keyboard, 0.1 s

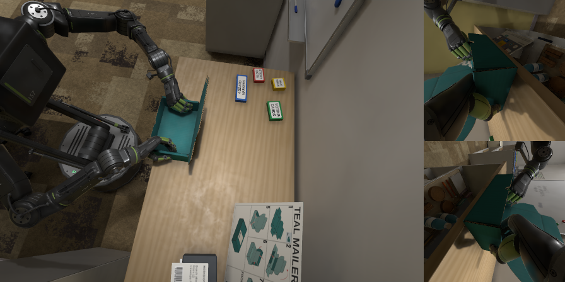R -130 840 281, 74 65 -16, 23 -2 97, 12, tips 12 36 121, 19 64 124, 4 62 123, -13 60 122, -28 62 109. L -72 863 504, 72 68 -14, 20 -1 98, 5, tips 13 -33 124, 21 -53 124, 4 -53 124, -13 -53 121, -27 -53 109. Base. Camera 1689, 4 93 37, 100 -4 0

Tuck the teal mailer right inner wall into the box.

R> a1 r5 w1 q1 x12 L> d1 x5
